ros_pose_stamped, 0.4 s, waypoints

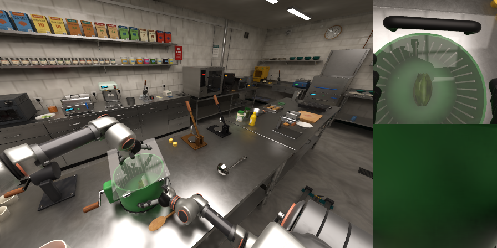R 596 -157 85, 93 34 -11, 36 -92 17, 126, tips 0 -97 130, 23 98 131, 0 94 134, -23 90 136. L 691 -123 270, 57 -21 -80, -18 -98 12, 126, tips 0 76 145, 23 -74 147, 0 -74 147, -23 -74 146. Base. Camera 124 -53 695, 73 -51 -45, -57 -82 0
right_pose: {position: {x: 0.5964, y: -0.1567, z: 0.0846}, orientation: {x: -0.721, y: -0.192, z: -0.663, w: 0.060}}
right_gripper: {position: 0.1261}
right_thumb: {thumb_x: 0.0000, thumb_y: -0.0970, thumb_z: 0.1300}
right_index: {index_x: 0.0230, index_y: 0.0985, index_z: 0.1311}
right_middle: {middle_x: 0.0000, middle_y: 0.0939, middle_z: 0.1336}
right_ring: {ring_x: -0.0230, ring_y: 0.0904, ring_z: 0.1356}
left_pose: {position: {x: 0.6911, y: -0.1235, z: 0.2698}, orientation: {x: 0.946, y: -0.067, z: 0.305, w: 0.087}}
left_gripper: {position: 0.1261}
left_thumb: {thumb_x: 0.0000, thumb_y: 0.0757, thumb_z: 0.1449}
left_index: {index_x: 0.0230, index_y: -0.0742, index_z: 0.1465}
left_middle: {middle_x: 0.0000, middle_y: -0.0741, middle_z: 0.1465}
left_ring: {ring_x: -0.0230, ring_y: -0.0743, ring_z: 0.1465}
base: {forward: 0.0000, left: 0.0000, turn_left: 0.000}

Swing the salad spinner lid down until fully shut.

right_pose: {position: {x: 0.5980, y: -0.1549, z: 0.0843}, orientation: {x: -0.722, y: -0.193, z: -0.662, w: 0.059}}
right_thumb: {thumb_x: 0.0000, thumb_y: -0.0913, thumb_z: 0.1341}
right_index: {index_x: 0.0230, index_y: 0.0979, index_z: 0.1308}
right_middle: {middle_x: 0.0000, middle_y: 0.0890, middle_z: 0.1362}
right_ring: {ring_x: -0.0230, ring_y: 0.0879, ring_z: 0.1374}
left_pose: {position: {x: 0.7139, y: -0.1255, z: 0.2242}, orientation: {x: 0.952, y: -0.058, z: 0.293, w: 0.067}}
left_index: {index_x: 0.0230, index_y: -0.0741, index_z: 0.1465}
left_ring: {ring_x: -0.0230, ring_y: -0.0741, ring_z: 0.1465}
base: {forward: 0.0000, left: -0.0001, turn_left: 0.000}
